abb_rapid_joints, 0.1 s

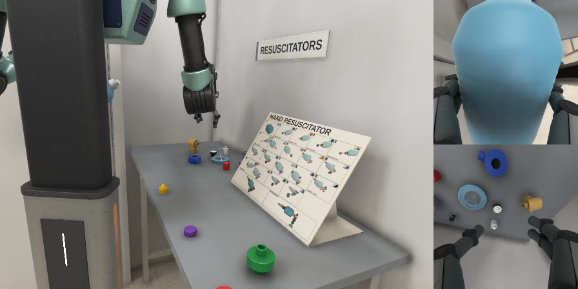R joints 3 10 107 7 -90 -54, 504 -288 178, 34 -3 -94, 52 84 16, 72, tips 0 -45 145, 12 44 147, -12 44 147. L joints -1 26 128 50 -103 39, 412 212 288, 19 -39 -90, -97 -24 -10, 117, tips 0 67 146, 12 -67 147, -12 -67 147. Torso joints 937. Base. Camera -723 -374 396, 97 3 -25, 4 -100 4
T_ROB_R: MoveAbsJ [2.9,9.6,106.9,7.4,-89.8,-54.1], vmax, fine, tool0;
T_ROB_R: g_MoveTo 71.6;
T_ROB_R: Set_thumb [0.0,-44.8,145.5];
T_ROB_R: Set_index [11.5,43.6,146.9];
T_ROB_R: Set_middle [-11.5,44.1,146.5];
T_ROB_L: MoveAbsJ [-0.7,26.4,128.4,50.3,-103.5,39.1], vmax, fine, tool0;
T_ROB_L: g_MoveTo 117.0;
T_ROB_L: Set_thumb [0.0,66.8,146.2];
T_ROB_L: Set_index [11.5,-67.2,146.8];
T_ROB_L: Set_middle [-11.5,-67.4,147.0];
Set_torso [936.7];
Set_base [0.0,0.0,0.0];

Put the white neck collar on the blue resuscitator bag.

T_ROB_R: MoveAbsJ [9.8,7.2,94.9,5.5,-88.7,-74.6], vmax, fine, tool0;
T_ROB_R: g_MoveTo 72.0;
T_ROB_R: Set_thumb [0.0,-45.1,145.5];
T_ROB_R: Set_index [11.5,44.0,146.9];
T_ROB_R: Set_middle [-11.5,44.4,146.5];
T_ROB_L: MoveAbsJ [-0.5,26.3,128.6,50.1,-103.8,39.1], vmax, fine, tool0;
T_ROB_L: g_MoveTo 102.1;
T_ROB_L: Set_thumb [0.0,17.9,146.2];
T_ROB_L: Set_index [11.5,-25.1,148.9];
T_ROB_L: Set_middle [-11.5,-25.6,149.3];
Set_base [-0.1,0.0,0.0];
